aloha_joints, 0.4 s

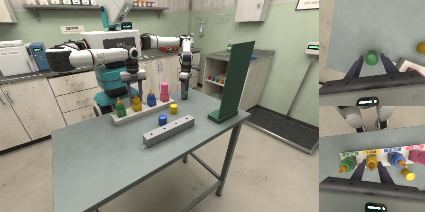R joints 92 24 -93 120 -89 87 118, 330 -48 103, 0 0 -100, 37 93 0, 46. L joints 86 69 -99 117 -97 79 -109, 385 317 36, 0 0 -100, 37 -93 0, 66. Torso joints 381. Base. Camera 1004 -437 485, -67 56 -49, 65 76 -3
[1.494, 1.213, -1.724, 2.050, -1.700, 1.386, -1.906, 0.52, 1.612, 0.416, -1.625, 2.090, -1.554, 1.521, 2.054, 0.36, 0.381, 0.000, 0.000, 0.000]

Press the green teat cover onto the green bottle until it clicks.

[1.493, 1.215, -1.724, 2.051, -1.701, 1.385, -1.907, 0.25, 1.612, 0.416, -1.625, 2.090, -1.554, 1.521, 2.054, 0.51, 0.381, 0.000, 0.000, 0.000]
